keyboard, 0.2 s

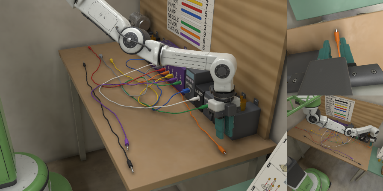R 259 641 905, 7 98 -18, -93 0 -38, 24. Base. Camera 1553, -1 48 88, 100 2 0

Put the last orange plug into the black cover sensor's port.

> a1 f9 w1 e1
